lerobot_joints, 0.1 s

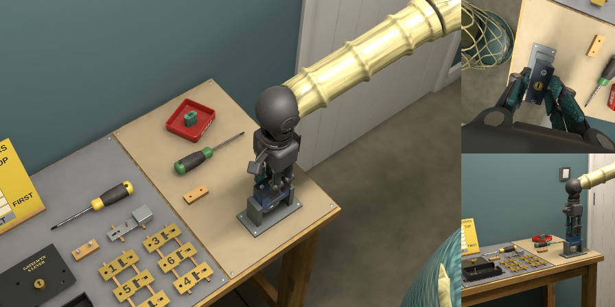R joints 111 7 76 111 -73 -73 -10, 523 211 129, 0 0 -100, 95 32 0, 38. Torso joints 611. Camera -180 530 1262, 57 -18 -80, -31 -95 0
{"j1.pos": 111.4, "j2.pos": 6.9, "j3.pos": 75.9, "j4.pos": 110.9, "j5.pos": -73.5, "j6.pos": -72.8, "j7.pos": -10.2, "grip.pos": 34, "t1.pos": 611.2}

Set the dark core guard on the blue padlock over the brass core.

{"j1.pos": 111.4, "j2.pos": 6.9, "j3.pos": 75.9, "j4.pos": 110.8, "j5.pos": -73.5, "j6.pos": -72.8, "j7.pos": -10.1, "grip.pos": 39, "t1.pos": 611.1}
